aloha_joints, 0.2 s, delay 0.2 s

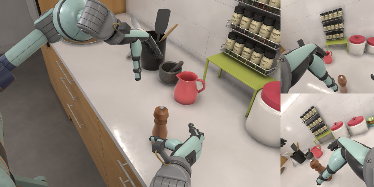R joints 34 49 -13 127 -115 60 -97, 530 -158 1134, 17 90 -41, 98 -19 -1, 96, tips 15 -12 123, 21 106 124, 4 106 125, -13 107 122. L joints 111 19 -72 100 65 -105 105, 552 7 1258, 24 -26 -93, -89 -45 -10, 96, tips 15 12 123, 21 -106 124, 4 -106 125, -13 -107 122. Torso joints 393. Camera 226 -494 1636, 40 67 -63, 86 -51 0
[1.935, 0.337, -1.254, 1.739, 1.138, -1.835, 1.826, 1.00, 0.015, 0.012, 0.123, 0.021, -0.106, 0.124, 0.004, -0.106, 0.125, -0.013, -0.107, 0.122, 0.596, 0.857, -0.233, 2.216, -2.004, 1.040, -1.694, 1.00, 0.015, -0.012, 0.123, 0.021, 0.106, 0.124, 0.004, 0.106, 0.125, -0.013, 0.107, 0.122, 0.393]

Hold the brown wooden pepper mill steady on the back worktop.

[1.947, 0.144, -1.449, 1.449, 1.213, -1.818, 1.697, 1.00, 0.015, 0.012, 0.123, 0.021, -0.106, 0.124, 0.004, -0.106, 0.125, -0.013, -0.107, 0.122, 0.587, 0.734, -0.389, 2.105, -2.172, 0.990, -1.793, 1.00, 0.015, -0.012, 0.123, 0.021, 0.106, 0.124, 0.004, 0.106, 0.125, -0.013, 0.107, 0.122, 0.393]
